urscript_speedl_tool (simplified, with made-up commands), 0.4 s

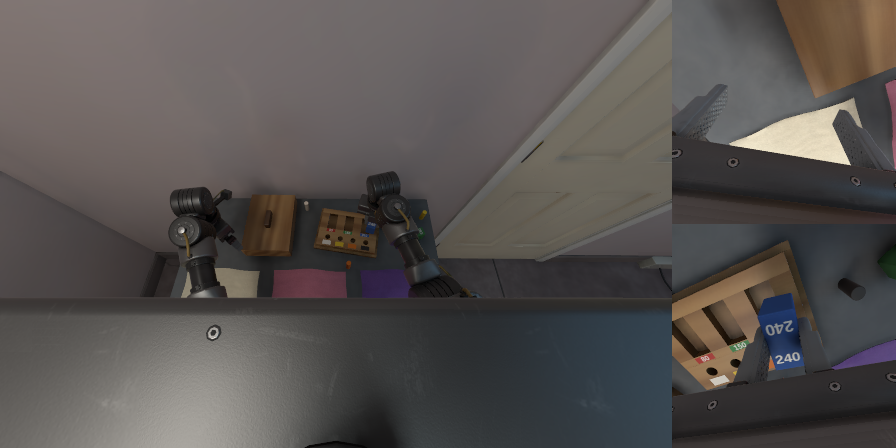R 126 731 380, 0 100 1, 95 0 -32, 29. L -354 710 316, 0 100 0, 78 0 -63, 110. Base. Head 0 63. Camera 1621, 0 89 45, 100 0 0

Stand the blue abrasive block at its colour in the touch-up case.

right: speedl(in_tool([0.019, -0.041, 0.046, 0.00, -0.01, -0.30]), a=5)
right: rq_move(255)
left: speedl(in_tool([0.000, 0.000, 0.000, 0.00, 0.00, 0.00]), a=5)
left: rq_move(0)
set_base([0.000, 0.000, 0.000])
set_head([0.00, 0.00])
